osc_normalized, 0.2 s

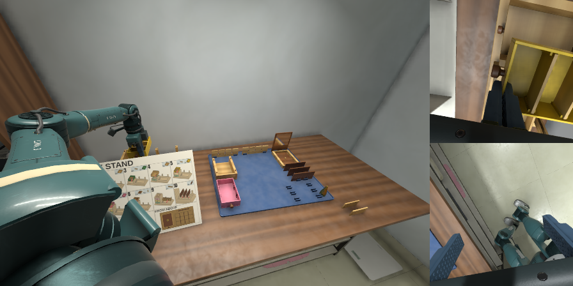R 369 -276 420, -1 -1 -100, -76 -65 1, 110. L 322 699 170, 0 0 -100, 64 77 0, 2. Base. Head 40 34. Camera 97 59 623, 63 53 -56, 64 -77 0

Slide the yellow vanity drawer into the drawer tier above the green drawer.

[0.000, 0.000, 0.000, 0.000, 0.000, 0.000, -1.00, 0.000, 0.000, 0.000, 0.000, 0.000, 0.000, 1.00, -0.039, 0.072, 0.079, 0.000, 0.000]
